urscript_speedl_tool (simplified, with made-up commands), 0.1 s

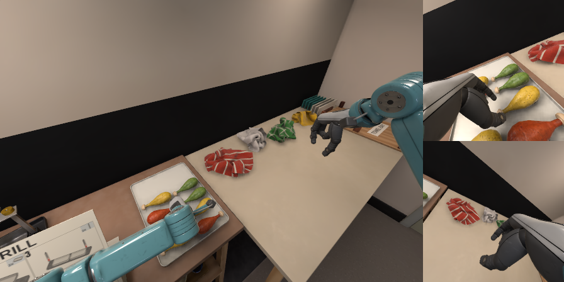R 323 310 398, 1 100 0, -11 0 99, 26, tips 15 18 125, 15 75 125, 7 44 74. L -85 582 343, 25 94 23, 69 0 -72, 20, tips 15 -22 124, 15 -71 126, 6 -43 74. Base. Head -6 36. Camera 643, 0 59 81, 100 0 0

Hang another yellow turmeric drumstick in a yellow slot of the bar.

right: speedl(in_tool([0.000, 0.000, 0.000, 0.00, 0.00, 0.00]), a=5)
right: rq_move(187)
right: set_thumb([0.000, 0.000, 0.000])
right: set_index([0.000, 0.000, 0.000])
right: set_middle([0.000, 0.000, 0.000])
left: speedl(in_tool([-0.038, 0.001, 0.096, 0.00, 0.00, 0.00]), a=5)
left: rq_move(201)
left: set_thumb([0.000, 0.000, 0.000])
left: set_index([0.000, 0.000, 0.000])
left: set_middle([0.000, 0.000, 0.000])
set_base([0.000, 0.000, 0.00])
set_head([0.00, 0.00])
